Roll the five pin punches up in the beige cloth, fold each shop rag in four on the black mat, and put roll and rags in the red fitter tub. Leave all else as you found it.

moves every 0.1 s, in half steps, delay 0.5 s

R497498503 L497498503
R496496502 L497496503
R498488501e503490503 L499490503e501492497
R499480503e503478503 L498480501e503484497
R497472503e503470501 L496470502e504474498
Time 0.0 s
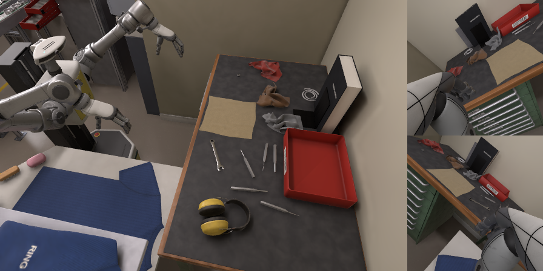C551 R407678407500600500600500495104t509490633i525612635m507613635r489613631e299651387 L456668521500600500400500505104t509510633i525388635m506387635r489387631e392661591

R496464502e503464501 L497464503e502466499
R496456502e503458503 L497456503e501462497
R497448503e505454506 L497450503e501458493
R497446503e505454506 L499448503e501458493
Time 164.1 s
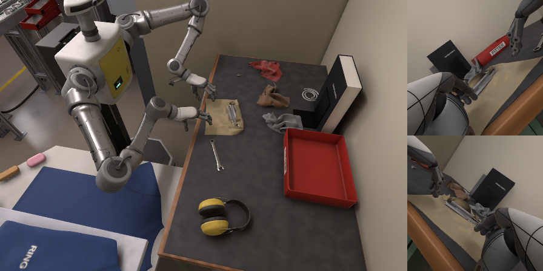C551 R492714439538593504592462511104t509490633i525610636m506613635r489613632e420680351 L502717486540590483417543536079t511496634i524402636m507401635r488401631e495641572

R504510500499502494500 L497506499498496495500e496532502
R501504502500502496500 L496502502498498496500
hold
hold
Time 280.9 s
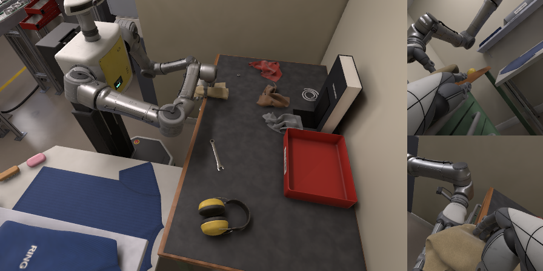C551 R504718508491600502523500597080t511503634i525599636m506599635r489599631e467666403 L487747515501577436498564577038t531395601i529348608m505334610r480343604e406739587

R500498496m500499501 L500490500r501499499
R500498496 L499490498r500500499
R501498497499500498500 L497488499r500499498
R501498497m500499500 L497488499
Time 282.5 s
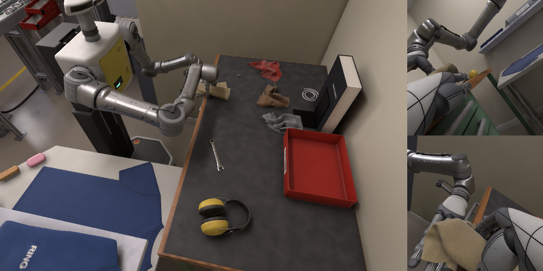C551 R506718507493600501523500597079t511503634i525599636m507598635r489599631e467666403 L488741515501577436498564577038t531395601i529348608m504334610r481344606e408738588

hold
Rm499501500
L497494499r500499499
L500490500r501499499
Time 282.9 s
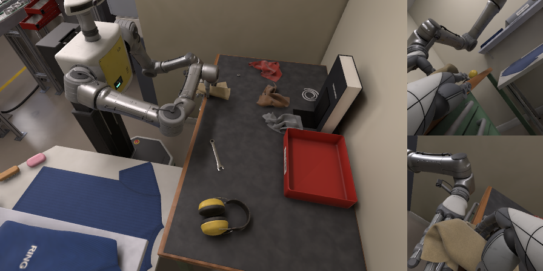C551 R507718507493600501523500597079t511503634i525599636m507598635r489599631e467666403 L488741515501577436498564577038t531395601i529348608m504334610r480343605e408738588

R499500498m500501500 L500488500
L499488498
Rm500502500 L499488498r500499498
L500488500
R498500496 L500488500
L499488498
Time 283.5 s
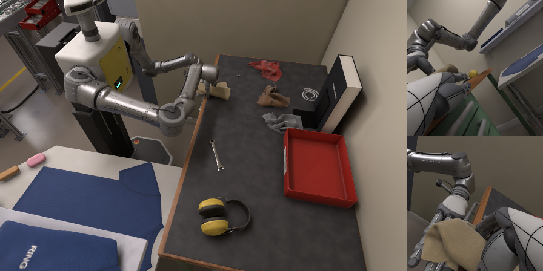C551 R507718507493600501523500597079t511503634i525599636m506598635r489599631e467666403 L488740515501577436498564577038t531395601i529348608m504334610r481343605e409738589

R499500498 L499488498r499498497
Ri501500500m500500501 L499488498
L499488498
R499500498 L500490500
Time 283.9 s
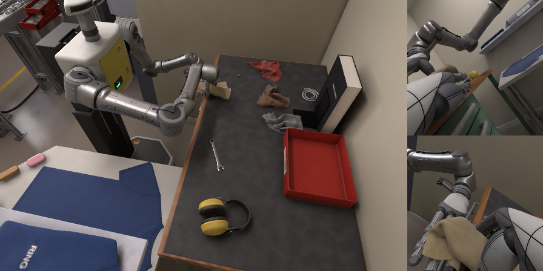C551 R507718507493600501523500597080t511503634i525599636m506599635r489599631e467666403 L488739515501577436498564577038t531395601i529348608m504334610r481344606e410737589

Rm500500501 L500492500
Ri499500500
hold
Lr500500501
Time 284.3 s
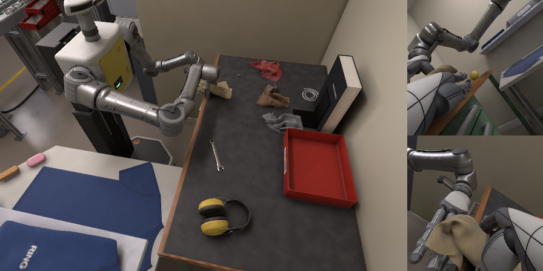C551 R507718507493600501523500597080t511503634i525599636m507599635r489599631e467666403 L489737515501577436498564577038t531395601i529348608m504334610r481344605e410737589

hold
Rm499499500 Lr500501502
hold
hold
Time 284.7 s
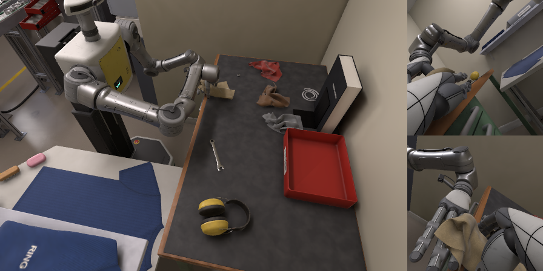C551 R507718507493600501523500597080t511503634i525599635m507599636r489600631e467666403 L489736515501577436498564577038t531395601i529348608m504334610r481342603e411737589

R497500497500502500500
Rt500501500i500497500m500497500r500497500
Rt500503500
hold
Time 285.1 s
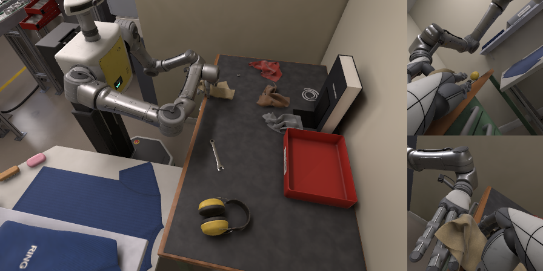C551 R507718507493600502523500597080t511503634i524599635m506599635r489600631e467666403 L489736515501577436498564577038t531395601i529348608m504334610r481343605e411737589

Rt500501500m500499500r500497500
Rt500505500i500496500m500497500r500494500
Rt500501500i500499500m500498500r500499500
Rt500503500i500498500r500497500
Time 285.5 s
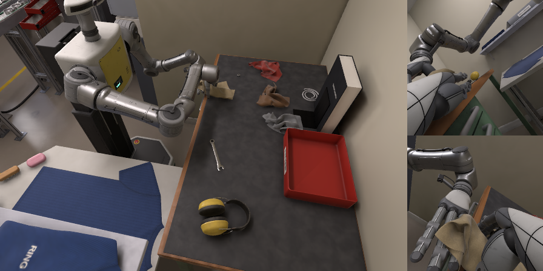C551 R507718507493600502524500597077t511504634i524597635m506598635r489598631e467666402 L489736515501577436498564577038t531395601i529348608m504334610r481343605e411737589

Rt500499500i500501500r500501500
Rt500501500i500499500m500497501r500498500
Rt500503500i500498500m500498500r500495500
Rt500499499i500499500m500499500r500499500
Rt500500499i500499500m500499500r500498500 Lr500501500
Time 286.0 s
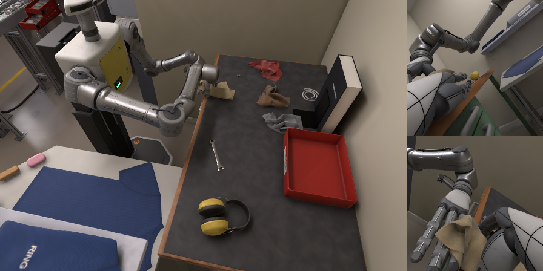C551 R507718507493600502524500597071t512508634i524594635m506596635r489595631e467666403 L489736515501577436498564577038t531395601i529348608m504334610r481343605e411737589

Rt500505500i500496500m500497500r500495500
Rt500503500i500497500r500497500
Rt500504500i500498500m500499500r500495500
Rt500499500m500498500r500499500
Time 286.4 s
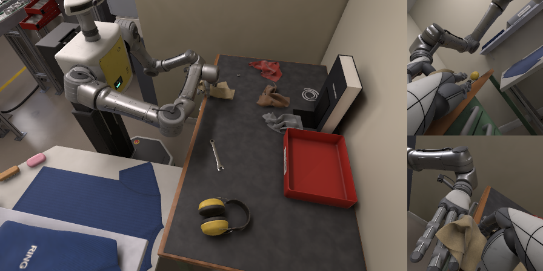C551 R507718507493600502524500597069t512509634i524593635m506595635r489594631e467666403 L489736515501577436498564577038t531395601i529348608m504334610r481343605e411737589

Rt500502500i500498500m500497500r500497500 Lr501499500
Rt500503500m500499500r500495500
Rt500509500i500495500m500498500 Lr500499500
Rt501514499i500492500m500496500r500495500
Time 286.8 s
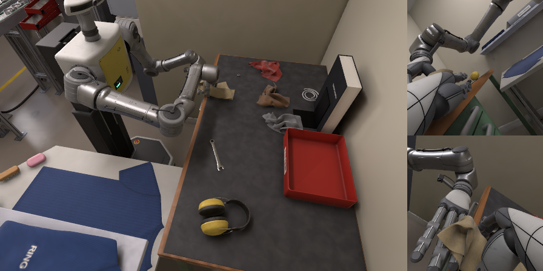C551 R507718507493600502524500597064t512512634i524591635m506592635r489592631e467666403 L489736515501577436498564577038t531395601i529348608m504334610r481344605e411737589

Rt501514498i500492499m500495500r500495500
Rt501513498i500492499m500494500r500494500
Rt500511498i500492499m500494500r500493500
Rt500507499m500495500r500494500
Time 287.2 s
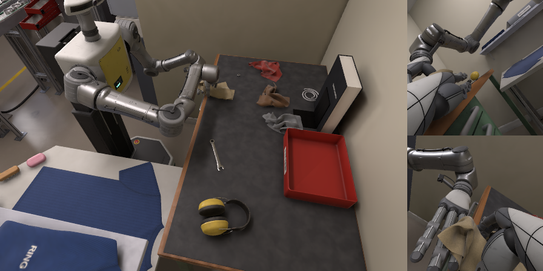C551 R507718507493600502524500597060t513514634i524589635m506591635r489590632e467666403 L489736515501577436498564577038t530395601i529348608m504334610r482343605e411737589

Rt500509499i500492500m500495500r500494500
Rt500509499r500494499
Rt500511498i499492499m500496499r500494499
Rt501513497i499492498m500495499r500493499
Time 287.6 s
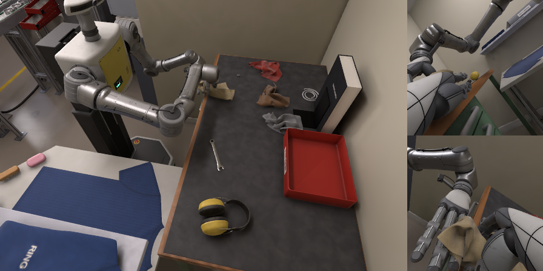C551 R507718507493600502524500597043t515525633i525582635m506586635r489585632e467666403 L489736515501577436498564577038t530395601i529348608m504334610r481343605e411737589

Rt501513497i499492498
Rt501513498
Rt501512498i500492499
Rt501512498
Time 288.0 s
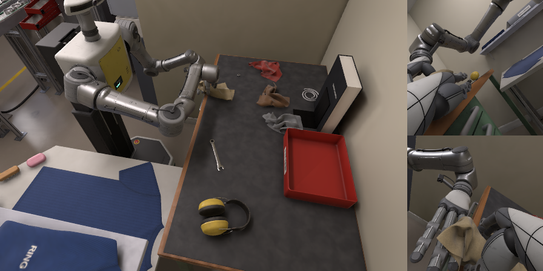C551 R507718507493600502524500597041t514524634i525580636m506582635r489582632e467666403 L489736515501577436498564577038t531395601i529348608m504334610r481343605e411737589

Rt501512498m500497500
Rt501513498r500496500
Rt501513498i499492499
Rt501513498
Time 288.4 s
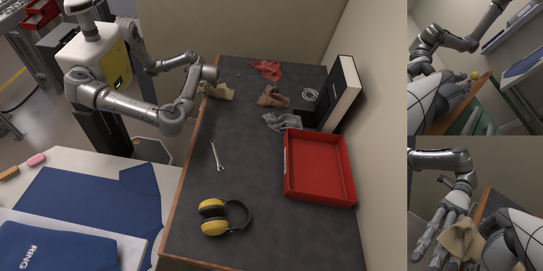C551 R507718507493600502524500597037t515526633i524579635m506580634r489579631e467666403 L489736515501577436498564577038t531395601i529348608m504334610r481343605e411737589

Rt501514497i499491499m500496499r500495499
Rt501514497
Rt501514497r500496499
Rt501514497
Rt501514497
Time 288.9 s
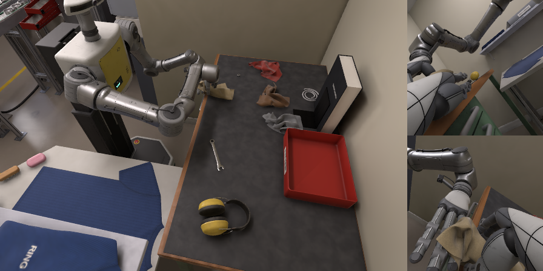C551 R507718507493600502524500597037t514526634i525579635m506579635r489578632e467666403 L489736515501577436498564577038t531395601i529348608m504334610r481343605e411737589

Rt501514497r500497499
Rt501514497
Rt501514497
Rt501514497r500498500
Rt501514497
Rt501514497
Rt501514497
Rt501514497
Rt501514497
Rt501514497
Rt501514497
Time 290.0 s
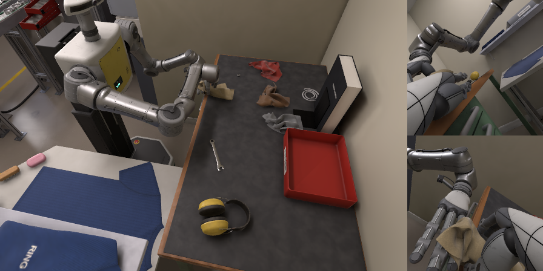C551 R507718507493600502524500597037t514526634i525578636m506579635r489578632e467666403 L489736515501577436498564577038t531395601i529348608m504334610r481343605e411737589

Rt501514497
Rt501514497
Rt501514497
Rt501514497
R497498499t501514497
Rt501514497
Rt501514497i500491498m500496500r500497499
Rt501513497
Rt501513497
Rt500510498i499494499m500499500r499500500
Rt499498500i500504500m500506500r500507501
Rt498486500i500513500m500512500r500513501
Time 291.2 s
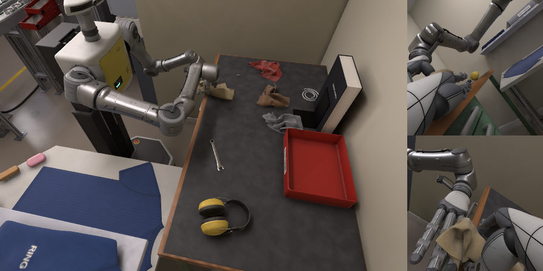C551 R507717507493600502524500597034t515527634i524577635m506578634r489577632e467665403 L489736515501577436498564577038t531395601i529348608m504334610r481343605e411737589

Rt497483500i500514500m500513500r500513500
Rt497484500i500512500m500509500r500510499
Rt499493500i500505500
hold
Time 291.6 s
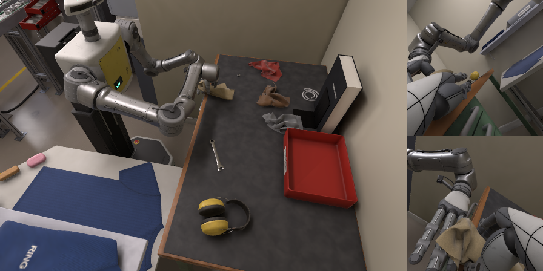C551 R507717507493600502524500597034t515527634i525577635m507578635r488577631e467665403 L489736515501577436498564577038t531395601i529348608m504334610r481343605e411737589

Rr500501500 Lr500501499
hold
hold
hold
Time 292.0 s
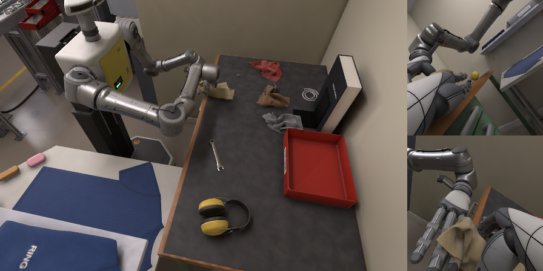C551 R507718507493600501524500597064t512511634i525591635m507591635r489591631e467666403 L489736515501577436498564577038t531395601i529348608m504334610r481343605e411737589

Lr500501501
Lr500501502
hold
R499500498
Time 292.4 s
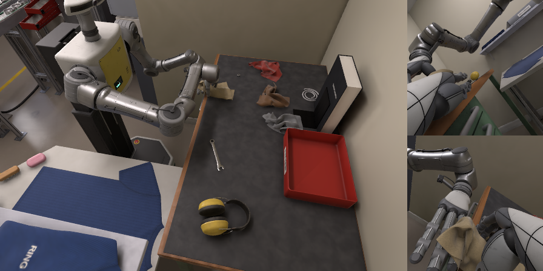C551 R507718507493600502524500597065t512510634i525592635m507591635r489592631e467666403 L489736515501577436498564577038t531395601i529348608m504334610r481345605e411737589

R499502498 L497502497r499499499
R499500498 L495506498r499498499
R501496497 L496510500
R503492497 L496510500r500499500
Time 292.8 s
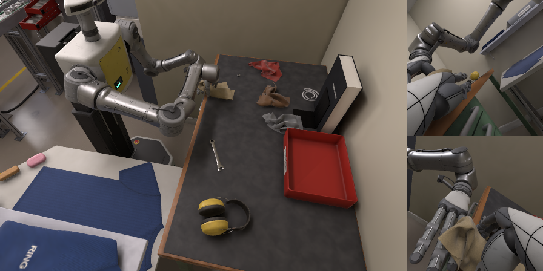C551 R507718507493600502524500597065t512510634i525592635m507592635r489592631e467666403 L489736515501577436498564577038t531395601i529348608m504334610r481345606e411737589

R503492497 L494510501
R503494497 L494512501r500499499
R503496497 L493512499r500501500
R504496498 L495510498
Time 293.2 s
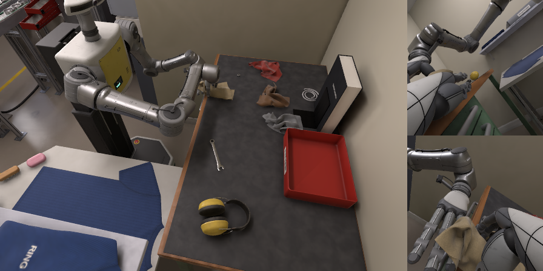C551 R508718507493600502524500597066t512510634i525592635m507592635r489592631e467666403 L489737515501577436498564577038t531395601i529348608m504334610r480343605e410737589

R504496498 L496510500
R505498498 L496512500r500499499
R505498498 L497512499
R505498496 L497510499
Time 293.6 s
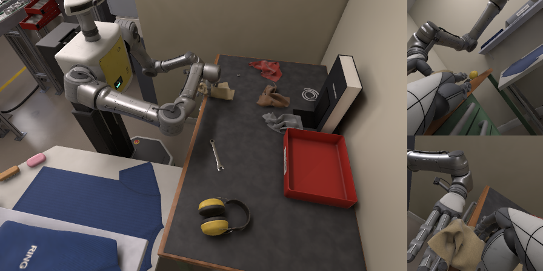C551 R509717506493600501524500597066t512510634i525592635m507592635r489592631e467665403 L488740515501577436498564577038t531395601i529348608m504334610r481343605e408737589

R505498496 L497510499
R505498496 L497512499
R504500498 L497512499
R504502498 L497512499
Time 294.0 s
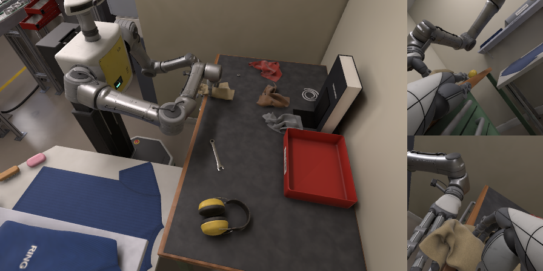C551 R511717506493600502524500597066t512510634i525592635m507592635r489592631e467665404 L487743515501577436498564577038t531395601i529348608m504334610r481343605e407738589

R503502497 L497510499
R503502497 L497510499
R501504497 L497512499
R501504497 L497510499
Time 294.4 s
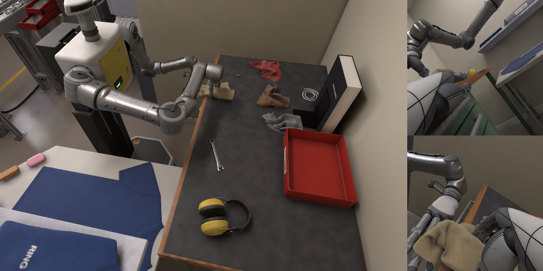C551 R512717506493600502524500597066t512510634i525592635m507592635r489592631e468665404 L487746515501577436498564577038t531395601i529348608m504334610r481343605e406738588

L497508499
R499500498
Rt500501500
R497500499
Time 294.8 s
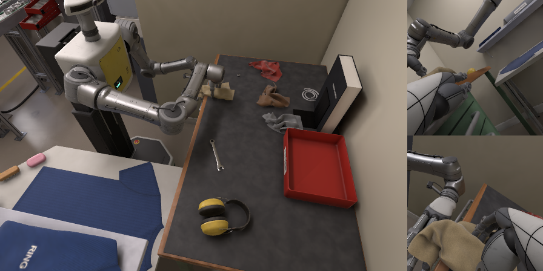C551 R513718505493600502524500597066t512510634i525592635m507592635r489592631e468665404 L487749515501577436498564577038t531395601i529348608m504334610r481343605e406738588

hold
hold
Ri500499500r500499500
Rt501504500i500497500m500496500r500497500
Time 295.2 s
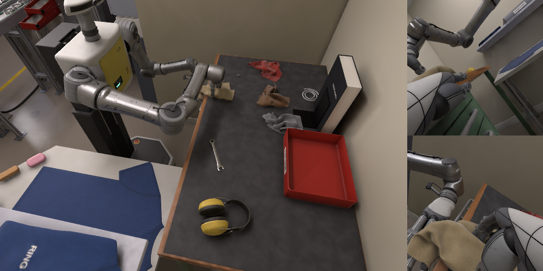C551 R513718505493600502524500597066t512509634i525592635m507592635r489592631e468666405 L487750515501577436498564577038t531395601i529348608m504334610r481343605e406739587

Rt500505500m500499500r500494500
Rt501511500i500494500m500497500
Rt501517499i499491500m500496500
Rt501516499m500495500r500496500
Rt501514498i499491499m500494499r500495500
Rt500512498i500491499m500494499r500494500
Rt500512498i500491499m500494499r500494500
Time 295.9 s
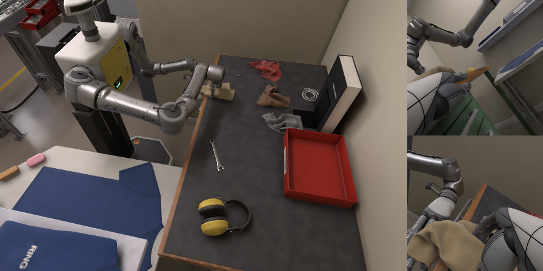C551 R513718505493600502524500597064t512511634i525590635m507591635r489589631e468666405 L487750515501577436498564577038t531395601i529348608m504334610r481343605e406738587

Rt500512498i500491499m500495500r500495500
Rt500512498i499491499m500496500r500495500
Rt501512498m500495500r500495500
Rt500507500i500494500m500497500r500495500
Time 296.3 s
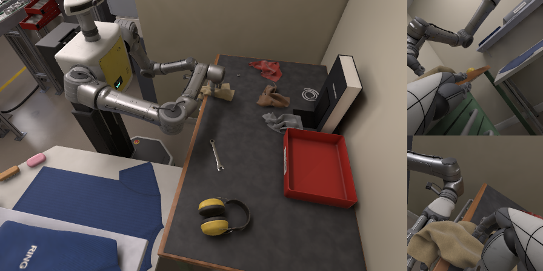C551 R514718505493600502524500597048t514521633i525585635m507586635r489585631e468665405 L487750515501577436498564577038t531395601i529348608m504334610r481343605e406738587

Rt500505500i500496500r500498499
Rt500506500i500495500
Rt500509499m500497500r500498499
Rt501510498i500494499r500499500
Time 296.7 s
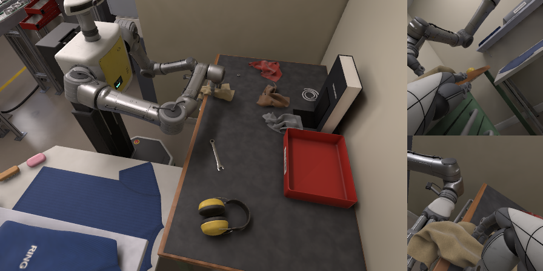C551 R514718506493600502524500597047t514521633i525583635m507584635r489583632e468665405 L487750515501577436498564577038t531395601i529348608m504334610r481343605e406738587

Rt501511498i499493499m500496499
Rt501512498i499492499
Rt501513498m500495499r500498500
Rt501515498i500491499
Rt501515498
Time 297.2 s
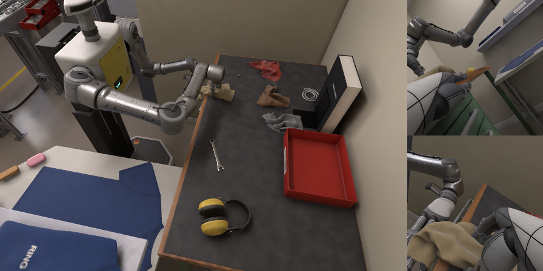C551 R514718506493600502524500597047t514520634i525583636m507583635r489583631e468665405 L487750515501577436498564577038t531395601i529348608m504334610r481343605e406738587

Rt501515498
Rt500508499i499494499m499497499
Rt500507499i499495499r500499500
Rt500507499
